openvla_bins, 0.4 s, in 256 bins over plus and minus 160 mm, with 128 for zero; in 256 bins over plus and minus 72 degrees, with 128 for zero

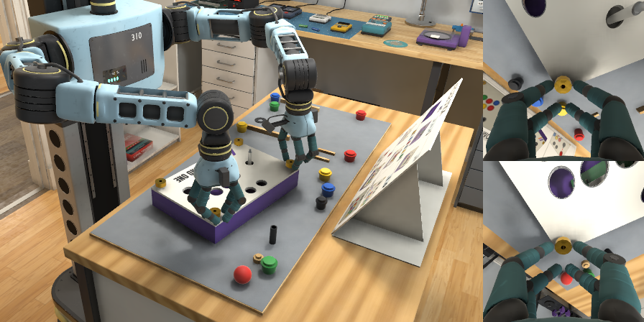R -48 108 966, 1 89 45, 92 -18 34, 27, tips 18 -21 130, 19 22 131, -19 10 127, -19 -10 127. L 136 -5 1164, 5 84 55, -41 -48 77, 26, tips 19 21 130, 19 -21 131, -19 -10 127, -19 10 127. Base. Camera 679, 3 -86 -52

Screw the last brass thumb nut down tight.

128 128 128 128 128 128 80 128 129 128 128 128 128 128 133 129 128 124 129 128 128 128 128 128 128 79 128 127 128 128 128 128 128 123 129 128 133 129 128 128 128
